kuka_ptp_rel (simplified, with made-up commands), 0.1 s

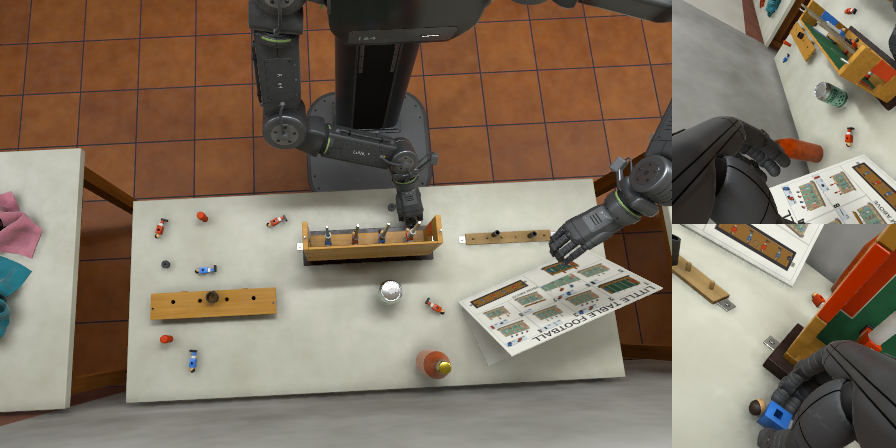R joints 25 10 -92 79 -14 -59 98, 343 81 660, -2 17 -99, 100 10 0, 21, tips 13 22 105, 18 56 105, 3 55 105, -10 55 102, -23 56 92. L joints 103 76 -118 105 114 -38 -69, 503 320 989, 32 9 -94, -26 97 0, 50, tips 12 -8 104, 17 -71 105, 4 -71 105, -10 -71 102, -23 -73 92. Torso joints 772. Base. Camera 649 -140 1946, -21 1 -98, 5 100 0

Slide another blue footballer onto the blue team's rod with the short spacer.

R: PTP_REL {A1 0.11, A2 -0.01, A3 -0.16, A4 0.01, A5 0.07, A6 -0.04, A7 0.13}
R: GRIP(13.1)
R: SET_thumb({thumb_x 0.0, thumb_y 1.2, thumb_z 0.0})
R: SET_index({index_x 0.0, index_y -1.3, index_z 0.0})
R: SET_middle({middle_x 0.0, middle_y -1.6, middle_z 0.0})
R: SET_ring({ring_x 0.0, ring_y -1.6, ring_z 0.0})
R: SET_little({little_x 0.0, little_y -1.6, little_z 0.0})
L: GRIP(50.9)
